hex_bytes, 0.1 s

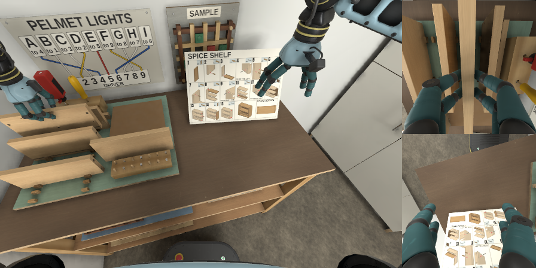R 235 286 388, 0 100 0, -100 0 0, 112, tips 19 -66 131, 19 66 131, -19 66 131, -19 -66 131. L -526 397 396, 0 100 1, -22 -1 97, 10, tips 19 12 130, 19 -14 131, -19 -14 130, -19 13 130. Base. Head 0 52. Camera 574, 0 79 61, 100 0 0

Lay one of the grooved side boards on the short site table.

800800800800800800000800800800800800800800800800800800800800801727800800800FFF800800800800800800800800800800800800800800800800800
